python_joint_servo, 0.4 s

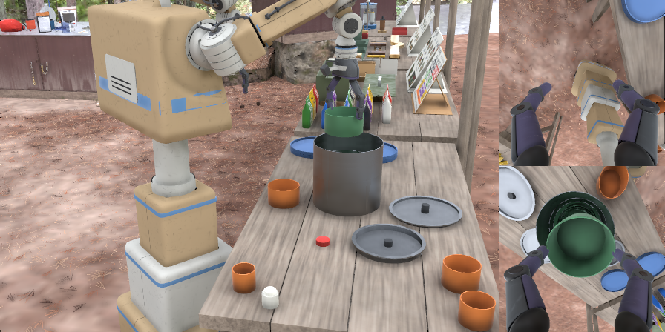R joints 121 26 -121 94 -71 26 66, 423 -251 280, 0 1 -100, 2 100 1, 102, tips 0 -61 146, 0 58 147. L joints 120 35 -122 106 -70 19 -92, 389 279 254, 0 0 -100, 35 -94 0, 99, tips 0 58 146, 0 -57 147. Torso joints 588. Base. Camera -665 -1390 722, 52 77 -36, 82 -57 -3
right.servo_j([2.105, 0.452, -2.117, 1.640, -1.235, 0.449, 1.151])
right.gripper.move(0.102)
right.move_thumb(0.000, -0.061, 0.146)
right.move_index(0.000, 0.058, 0.147)
left.servo_j([2.086, 0.602, -2.125, 1.844, -1.219, 0.333, -1.605])
left.gripper.move(0.099)
left.move_thumb(0.000, 0.058, 0.146)
left.move_index(0.000, -0.057, 0.147)
torso.move(0.588)
base.move(0.000, 0.000, 0.000)

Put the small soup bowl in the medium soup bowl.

right.servo_j([2.106, 0.452, -2.116, 1.643, -1.235, 0.448, 1.153])
right.gripper.move(0.086)
right.move_thumb(0.000, -0.047, 0.147)
right.move_index(0.000, 0.037, 0.148)
left.move_index(0.000, -0.058, 0.147)
base.move(-0.025, -0.061, 0.109)
